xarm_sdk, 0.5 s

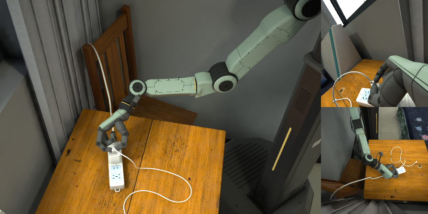R 200 703 750, -78 32 -55, 41 91 -5, 2, tips 22 40 129, 24 70 130, 8 54 76, -14 52 67. Camera -573 1049 1888, 56 -40 -73, -56 -83 2
arm.set_servo_cartesian([200.3, 703.0, 749.8, -175.3, -56.7, 152.1])
arm.set_gripper_position(16)
arm.move_thumb(22.2, 40.5, 129.4)
arm.move_index(24.3, 69.7, 130.5)
arm.move_middle(8.0, 53.8, 75.9)
arm.move_ring(-13.6, 52.1, 67.5)

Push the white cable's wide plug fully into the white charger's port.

arm.set_servo_cartesian([201.9, 702.3, 750.0, -174.5, -63.2, 151.5])
arm.set_gripper_position(0)
arm.move_thumb(23.2, 47.7, 126.2)
arm.move_index(25.2, 63.0, 127.2)
arm.move_middle(8.0, 54.3, 75.4)
arm.move_ring(-13.6, 52.1, 67.6)
